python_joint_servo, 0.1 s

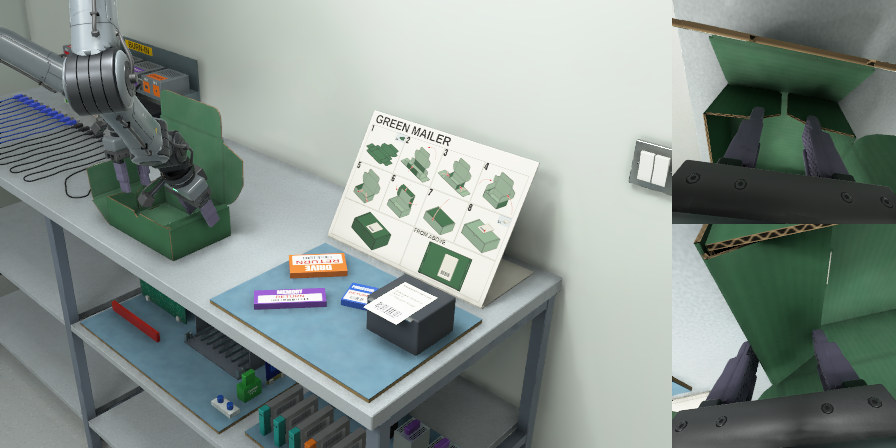R joints -22 35 -46 96 10 -32 39, 229 -175 921, 42 19 -89, -22 97 10, 60. L joints -24 11 -40 95 6 -62 -45, 168 37 929, 3 -14 -99, 98 18 1, 44. Torso joints 767. Base. Camera -453 -1580 1701, 53 71 -47, 80 -60 1
right.servo_j([-0.377, 0.618, -0.810, 1.675, 0.168, -0.558, 0.673])
right.gripper.move(0.060)
left.servo_j([-0.425, 0.187, -0.702, 1.650, 0.110, -1.090, -0.788])
left.gripper.move(0.044)
torso.move(0.767)
base.move(0.000, 0.000, 0.000)

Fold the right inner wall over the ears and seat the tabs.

right.servo_j([-0.362, 0.558, -0.839, 1.592, 0.287, -0.575, 0.600])
left.servo_j([-0.423, 0.182, -0.697, 1.630, 0.105, -1.083, -0.787])
